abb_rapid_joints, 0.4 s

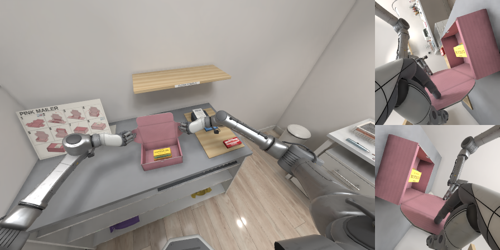R joints 40 42 -40 98 108 -40 -128, 689 -46 171, 72 59 -35, -64 77 0, 13, tips 15 30 135, 16 71 136, 7 47 80, -11 43 71. L joints 18 45 -17 85 -63 54 26, 654 246 172, 84 -41 -35, 44 90 0, 13, tips 15 -30 134, 17 -71 135, 7 -47 80, -11 -43 71. Torso joints 778. Base. Head -7 42. Camera 139 -9 682, 73 -9 -68, -12 -99 0
T_ROB_R: MoveAbsJ [40.3,42.1,-40.4,98.5,107.6,-40.1,-128.4], vmax, fine, tool0;
T_ROB_R: g_MoveTo 13.1;
T_ROB_R: Set_thumb [15.1,30.0,134.9];
T_ROB_R: Set_index [16.2,71.3,135.6];
T_ROB_R: Set_middle [6.9,47.3,80.1];
T_ROB_R: Set_ring [-10.9,43.5,71.2];
T_ROB_L: MoveAbsJ [17.6,45.5,-16.7,85.0,-62.8,53.6,26.0], vmax, fine, tool0;
T_ROB_L: g_MoveTo 12.7;
T_ROB_L: Set_thumb [15.2,-30.3,134.1];
T_ROB_L: Set_index [16.7,-71.1,135.0];
T_ROB_L: Set_middle [6.6,-47.3,80.5];
T_ROB_L: Set_ring [-10.9,-43.3,71.4];
Set_torso [777.5];
Set_base [0.0,0.0,0.0];
Set_head [-6.9,42.3];

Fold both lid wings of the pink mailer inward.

T_ROB_R: MoveAbsJ [35.4,41.8,-48.2,110.1,61.5,-23.6,-84.9], vmax, fine, tool0;
T_ROB_R: g_MoveTo 2.2;
T_ROB_R: Set_thumb [14.9,29.4,134.8];
T_ROB_R: Set_index [16.7,71.6,135.4];
T_ROB_R: Set_middle [6.8,47.5,80.1];
T_ROB_R: Set_ring [-10.8,43.6,71.0];
T_ROB_L: MoveAbsJ [12.9,47.1,-18.5,97.0,-77.6,32.9,45.4], vmax, fine, tool0;
T_ROB_L: g_MoveTo 12.9;
T_ROB_L: Set_thumb [15.3,-30.3,134.2];
T_ROB_L: Set_index [16.4,-71.6,135.0];
T_ROB_L: Set_middle [6.4,-47.2,80.4];
T_ROB_L: Set_ring [-10.8,-43.4,71.3];
Set_torso [775.9];
Set_head [-6.7,42.4];
